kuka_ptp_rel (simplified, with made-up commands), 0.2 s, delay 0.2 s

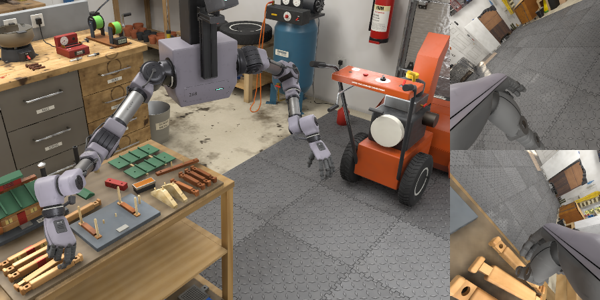R joints 41 47 51 47 -67 -58, 547 -715 795, 1 -36 -93, 93 34 -12, 21, tips 15 29 124, 22 65 125, 5 65 126, -11 40 66, -27 38 59. L joints -48 57 117 8 -30 50, 303 443 643, 0 0 -100, -100 0 0, 96, tips 15 12 123, 26 -105 124, 5 -106 125, -16 -106 122, -40 -102 103. Torso joints 309. Base. Camera 1690 -729 1755, -78 39 -49, 45 89 -1

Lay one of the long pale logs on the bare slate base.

R: PTP_REL {A1 -0.07, A2 -0.41, A3 -1.22, A4 0.05, A5 1.08, A6 -0.77}
R: GRIP(21.9)
L: PTP_REL {A1 -0.12, A2 0.15, A3 -0.05, A4 -0.16, A5 0.12, A6 0.28}
